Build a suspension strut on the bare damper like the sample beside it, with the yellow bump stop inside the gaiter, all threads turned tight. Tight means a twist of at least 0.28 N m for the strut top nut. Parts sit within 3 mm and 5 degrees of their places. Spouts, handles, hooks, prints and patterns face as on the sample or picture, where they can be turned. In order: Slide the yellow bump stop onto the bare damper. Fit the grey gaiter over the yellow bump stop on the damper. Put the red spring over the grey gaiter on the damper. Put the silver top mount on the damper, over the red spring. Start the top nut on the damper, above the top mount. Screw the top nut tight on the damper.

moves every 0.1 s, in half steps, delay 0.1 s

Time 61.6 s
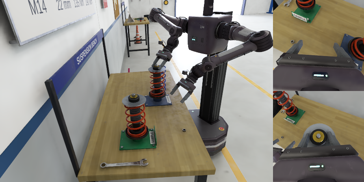C527 R529613554439569461446500584079e539533640 L556648503433569473463500593110e666563495

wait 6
R501500502
hold
hold
R517480516e508480504 L504506486502486493500
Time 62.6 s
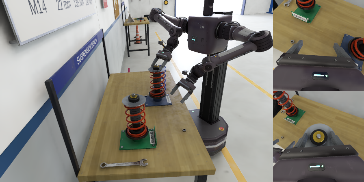C527 R529613554439569460446500584080e539534640 L556648503433569473463500593110e666563495

R534460529500498500500e517454514 L506514471506472486500
R534456542500486500500e506456546 L505514469508468485500
R522466552502474499500e484476589 L507514468508468485486
R501482565501466497500e470502625 L508514470510468486500
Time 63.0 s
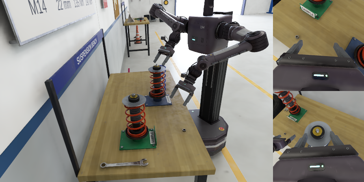C527 R535605562444569455437499578080e540525651 L557652496448578464443500582110e657562495

R487494571499464498500e469524650 L506514471510468486475
R479504574499464498500e482542663 L506516471510468486500
R478508572501464497500 L508516470513466488480
R478508572502464499500 L509514470513468489500
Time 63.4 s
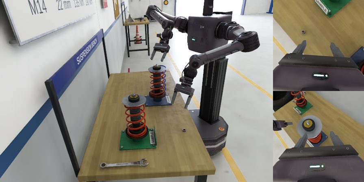C527 R531606576457570443420500560080e536530677 L558655490464585461426500567078e649562496

R478508572502462499500 L508514470513468489489
R478508572502462499500 L508514470513468489500
R477506572500464500500 L508514472514468491488
R480504565500468500500 L506516473515468493500
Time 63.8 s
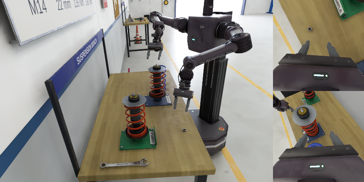C527 R527607592475571434406500535080e543545709 L560659483481591463412500547055e641564497

R487502552502474499500 L506514471515468493489
R494500529 L506514471517470495500
R499500509501496502500 L506514471518470497495
L508516470516468497500
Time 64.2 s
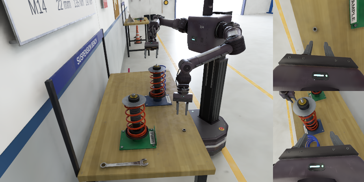C527 R524608601486571431402500520080e552554722 L561663476494596474402500521034e633567500

L504514474516468497500
L505514475516468499500
L502514474516468499500
L504512474517468501500
